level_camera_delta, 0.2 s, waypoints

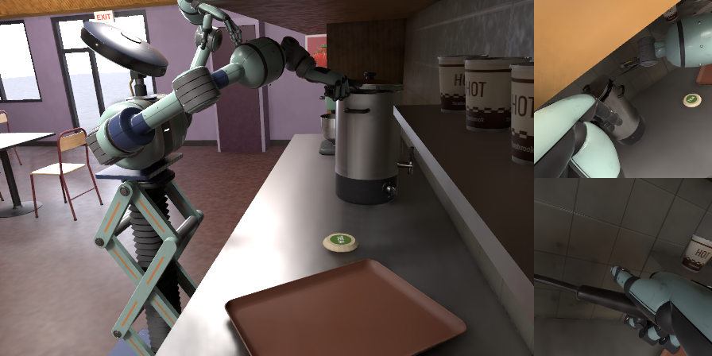R 207 159 1115, 32 94 10, 77 -20 -61, 0, tips 65 96 80, 21 39 70, 5 36 59, -11 37 48. L -153 -30 1340, 0 100 0, -98 0 20, 96, tips 15 12 123, 21 -106 124, 4 -106 125, -13 -107 122. Camera 1431, -2 31 95, 100 5 0

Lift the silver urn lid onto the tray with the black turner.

R513501523502500498500t499501500i500502495m501503497r500502499 L499499500500500500500
